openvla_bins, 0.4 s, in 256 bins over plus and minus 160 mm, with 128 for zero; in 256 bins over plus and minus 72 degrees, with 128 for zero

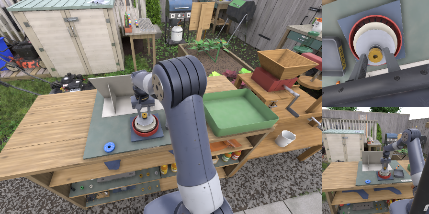R -89 39 764, 0 72 70, -98 15 -15, 38. Base. Camera 690, 0 -72 -70

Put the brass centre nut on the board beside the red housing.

128 128 128 128 177 176 88 128 128 128
